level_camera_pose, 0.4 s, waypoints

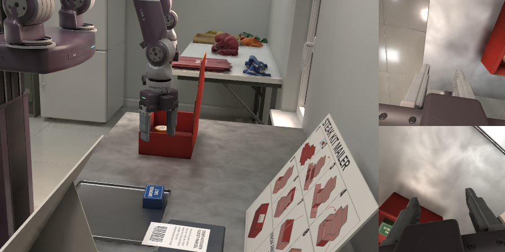R -59 412 1137, 1 100 1, -78 2 -63, 74. L -65 375 1611, 0 100 1, -11 1 -99, 40. Base. Camera 526, 2 32 95, 100 -6 0
R485603534501600501422502437074 L484594653500600501489501401040 B500500500

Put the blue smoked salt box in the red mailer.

R486609504501600500402501481074
